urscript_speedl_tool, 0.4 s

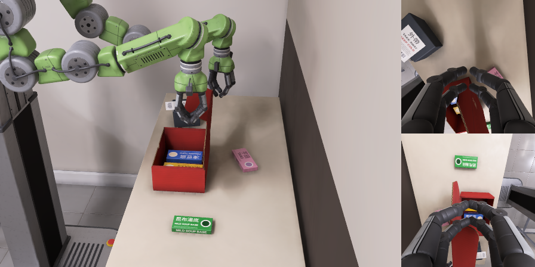R -28 621 1119, -1 100 0, -100 -1 1, 0, tips 18 -4 145, 18 6 146, -18 7 147, -18 -2 144. L 76 719 1496, 0 100 0, 89 0 -46, 4, tips 18 10 146, 18 -10 147, -18 -10 147, -18 10 147. Base. Camera 929, 0 52 86, 100 0 0

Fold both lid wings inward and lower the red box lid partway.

speedl(in_tool([0.170, -0.106, 0.122, 0.00, -0.01, -0.62]), a=5) # right
rq_move(255) # right
set_thumb([0.000, 0.000, 0.001]) # right
set_index([0.000, 0.001, 0.002]) # right
set_middle([0.000, -0.001, 0.001]) # right
set_ring([0.000, 0.001, 0.001]) # right
speedl(in_tool([0.000, 0.001, 0.001, 0.00, 0.00, 0.00]), a=5) # left
rq_move(246) # left
set_thumb([0.000, 0.000, 0.000]) # left
set_index([0.000, 0.000, 0.000]) # left
set_middle([0.000, 0.000, 0.000]) # left
set_ring([0.000, 0.000, 0.000]) # left
set_base([0.000, 0.000, 0.000])
